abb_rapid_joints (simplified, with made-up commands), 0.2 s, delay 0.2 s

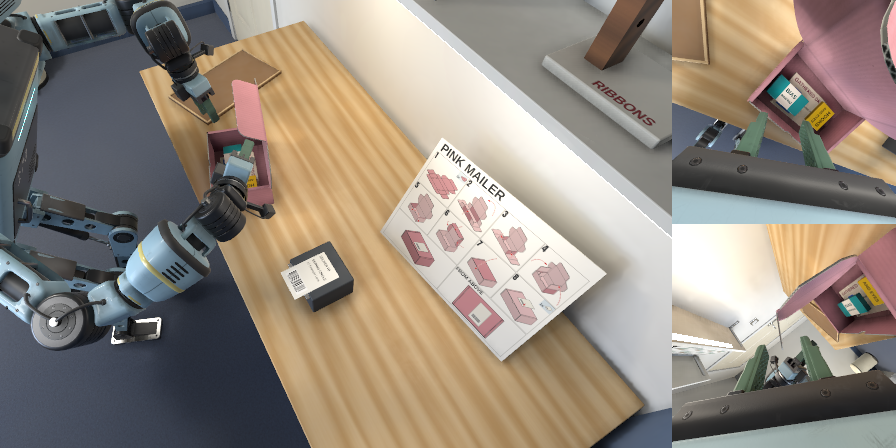R joints 97 46 -55 83 -49 55 53, 631 -158 1013, 23 94 -25, -43 -13 -89, 44. L joints 118 23 -74 97 -100 100 -74, 538 69 946, 18 -3 -98, 54 -83 13, 44. Torso joints 349. Base. Camera 712 -805 1694, 10 53 -84, 98 -19 0
T_ROB_R: MoveAbsJ [97.3,46.3,-54.8,83.2,-49.2,54.7,53.0], v10, fine, tool0;
T_ROB_R: g_MoveTo 43.8;
T_ROB_L: MoveAbsJ [118.0,22.8,-74.1,97.5,-100.4,100.1,-74.4], v10, fine, tool0;
T_ROB_L: g_MoveTo 43.7;
Set_torso [349.2];
Set_base [0.0,0.0,0.0];

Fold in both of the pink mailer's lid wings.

T_ROB_R: MoveAbsJ [107.1,35.9,-54.9,61.6,-53.3,82.8,21.3], v500, fine, tool0;
T_ROB_L: MoveAbsJ [120.5,33.8,-69.1,94.8,-87.2,101.1,-55.3], v300, fine, tool0;
Set_torso [348.1];
Set_base [0.2,0.0,0.0];
